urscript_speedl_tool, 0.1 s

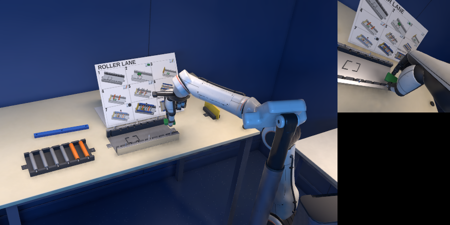R 70 945 1384, 1 100 0, -16 0 99, 15, tips 21 42 176, 21 92 178, 9 64 89, -15 60 80, -31 59 73. Base. Camera 1054, 4 55 84, 100 -7 0

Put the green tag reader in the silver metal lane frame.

speedl(in_tool([0.225, 0.015, -0.005, 0.01, 0.00, -0.47]), a=5)
rq_move(254)
set_thumb([0.000, 0.000, 0.000])
set_index([0.000, 0.000, 0.000])
set_middle([0.000, 0.000, 0.000])
set_ring([0.000, 0.000, 0.000])
set_little([0.000, 0.000, 0.000])
set_base([0.000, 0.000, 0.00])
